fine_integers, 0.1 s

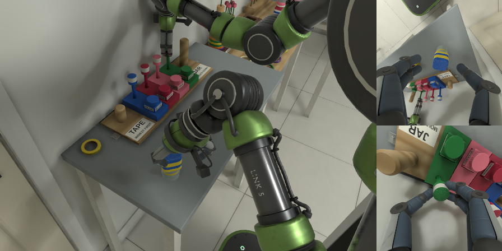R 674 -331 121, -2 4 -100, -49 87 5, 19, tips 0 -17 143, 12 19 146, -12 18 146. L 343 93 182, 20 -23 -95, 62 78 -6, 67, tips 0 43 145, 12 -42 146, -12 -41 147. Base. Camera 144 424 689, 34 -60 -72, -85 -52 3
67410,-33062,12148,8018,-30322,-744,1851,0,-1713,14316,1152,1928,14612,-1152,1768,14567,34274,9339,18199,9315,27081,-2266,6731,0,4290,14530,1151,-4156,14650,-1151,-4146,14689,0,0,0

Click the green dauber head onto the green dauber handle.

67463,-33067,12077,8021,-30337,-720,381,0,387,13416,1151,-172,13812,-1152,-32,13867,34295,9327,18174,9318,27081,-2276,6774,0,4335,14518,1152,-4154,14647,-1152,-4182,14691,-1,6,-1
